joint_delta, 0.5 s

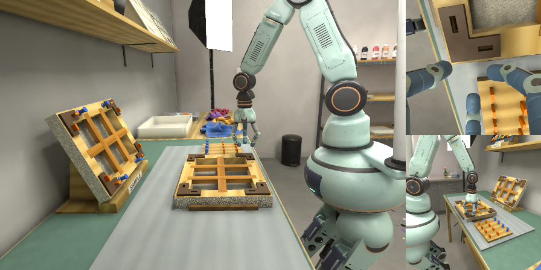R joints 23 12 134 6 28 10, 298 -134 100, 0 0 -100, 79 -62 0, 42, tips 0 -35 147, 22 13 147, -22 13 147. Torso joints 288. Base. Camera 417 848 398, 5 -97 -26, -100 -5 -4

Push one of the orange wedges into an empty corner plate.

R518512480504509591467t500517498i488493496m512493496 B500500500
